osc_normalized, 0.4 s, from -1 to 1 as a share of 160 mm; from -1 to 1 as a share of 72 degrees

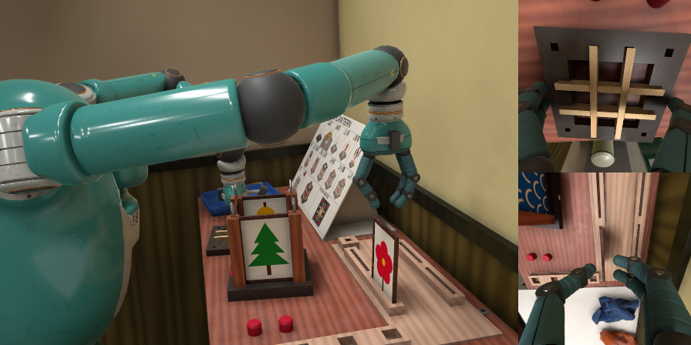R 596 -168 200, 0 1 -100, 100 -10 0, 24, tips 0 -21 145, 12 20 147, -12 20 147. L 389 222 13, 1 3 -100, -27 -96 -3, 126, tips 0 93 134, 12 -84 141, -12 -83 141. Base. Camera 193 -922 506, 22 94 -27, 97 -25 -9

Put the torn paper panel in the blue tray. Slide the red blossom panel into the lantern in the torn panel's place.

[0.000, 0.000, 0.000, 0.000, 0.000, 0.000, 0.62, 0.000, 0.000, 0.000, 0.000, 0.000, 0.000, 0.000, 0.000, 0.000, 0.000, 0.001, 0.338, 0.000, 0.000, 0.000, -1.00, 0.000, -0.093, 0.067, 0.000, 0.088, 0.048, 0.000, 0.082, 0.049, 0.000, 0.000, 0.000]
